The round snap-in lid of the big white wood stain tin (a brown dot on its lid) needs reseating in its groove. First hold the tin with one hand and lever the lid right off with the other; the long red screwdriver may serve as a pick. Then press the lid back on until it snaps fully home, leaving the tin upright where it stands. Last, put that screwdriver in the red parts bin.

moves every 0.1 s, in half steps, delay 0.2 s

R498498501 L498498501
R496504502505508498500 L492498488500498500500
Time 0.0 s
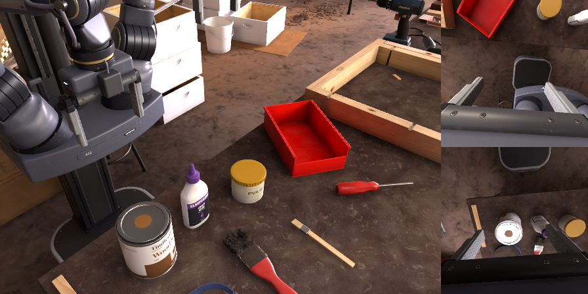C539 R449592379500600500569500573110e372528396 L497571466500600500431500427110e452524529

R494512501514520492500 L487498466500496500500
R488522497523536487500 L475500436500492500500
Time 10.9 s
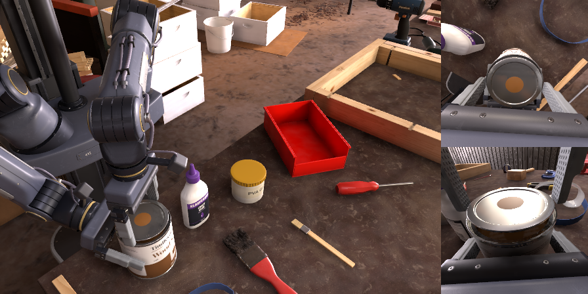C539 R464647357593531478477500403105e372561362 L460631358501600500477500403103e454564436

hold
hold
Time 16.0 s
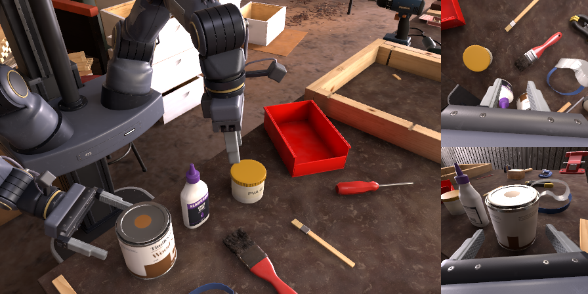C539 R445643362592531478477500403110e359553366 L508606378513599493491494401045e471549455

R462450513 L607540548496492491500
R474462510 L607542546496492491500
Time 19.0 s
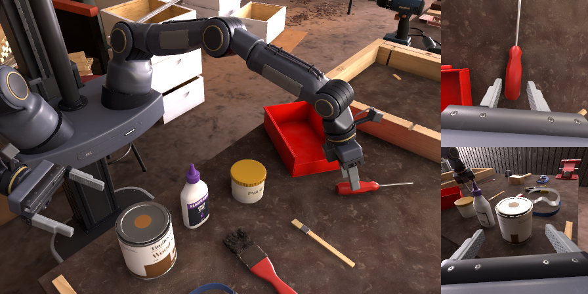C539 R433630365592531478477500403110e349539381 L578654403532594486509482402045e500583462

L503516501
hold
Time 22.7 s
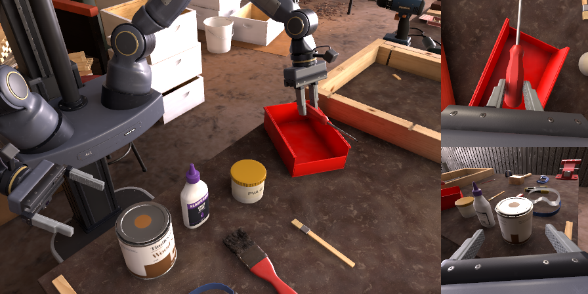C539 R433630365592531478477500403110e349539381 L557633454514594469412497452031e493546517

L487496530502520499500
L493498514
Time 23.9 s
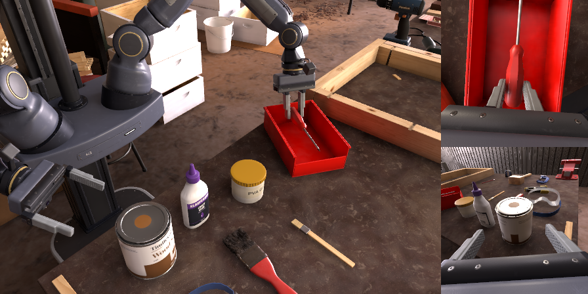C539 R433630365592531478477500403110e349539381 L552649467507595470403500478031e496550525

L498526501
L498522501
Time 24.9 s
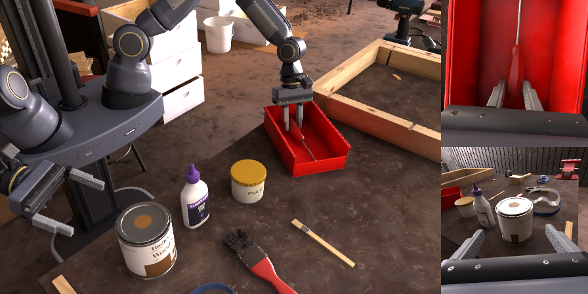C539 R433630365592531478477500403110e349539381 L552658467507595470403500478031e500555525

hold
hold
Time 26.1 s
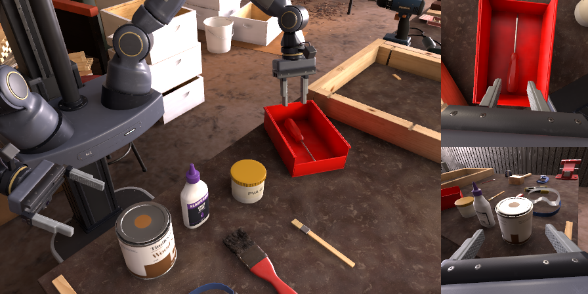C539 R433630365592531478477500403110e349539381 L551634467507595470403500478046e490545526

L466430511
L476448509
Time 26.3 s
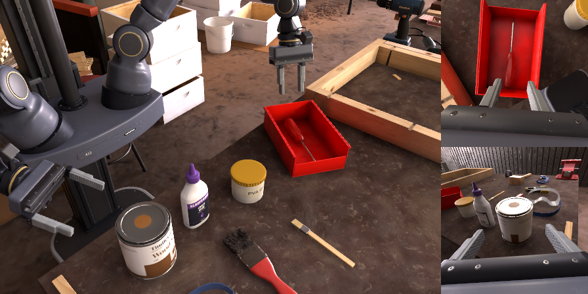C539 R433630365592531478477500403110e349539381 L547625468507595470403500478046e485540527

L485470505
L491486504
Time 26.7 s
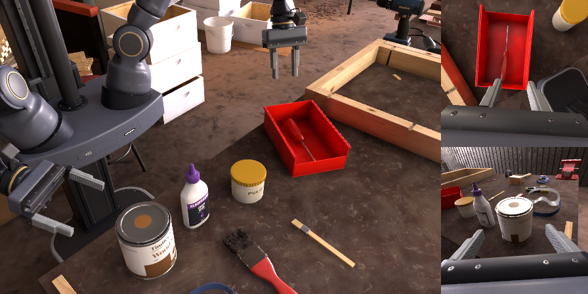C539 R433630365592531478477500403110e349539381 L543616470507595470402500478046e477534528

hold
hold
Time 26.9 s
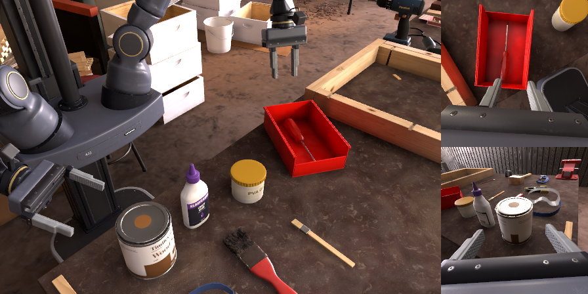C539 R433630365592531478477500403110e349539381 L543616470507595470402500478046e476534528

hold
hold
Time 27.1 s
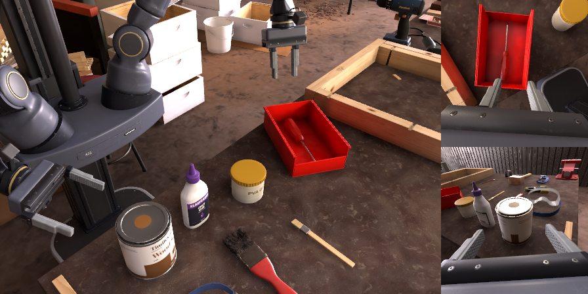C539 R433630365592531478477500403110e349539381 L543616470507595470402500478046e476534528

hold
hold
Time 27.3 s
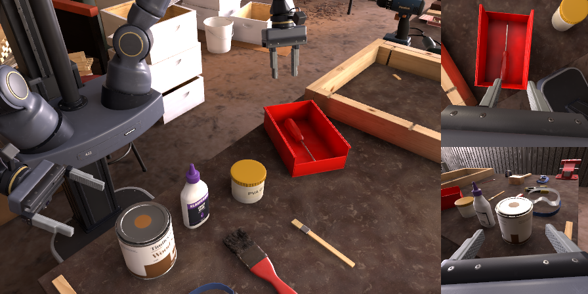C539 R433630365592531478477500403110e349539381 L543616470507595470402500478046e476534528

hold
hold
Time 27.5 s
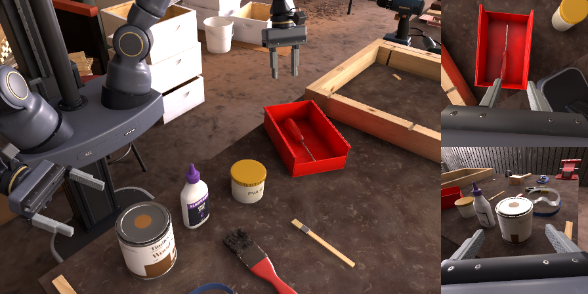C539 R433630365592531478477500403110e349539381 L543616470507595470403500478046e476534528

done
